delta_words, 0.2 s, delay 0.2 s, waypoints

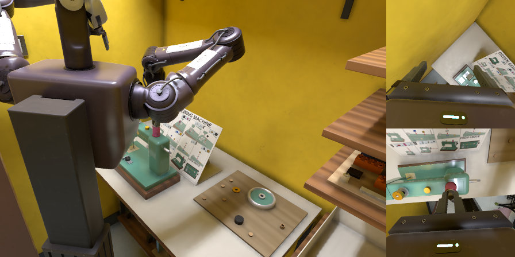R -131 514 969, 0 100 0, 68 0 -73, 14. L -455 268 1258, 5 92 38, 99 -1 -11, 110. Base. Camera 822, 3 48 88, 100 -6 0

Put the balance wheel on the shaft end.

R left 1 up 1 tipaway 0 open 28 L left 1 near 1 tipaway 0 B500500500
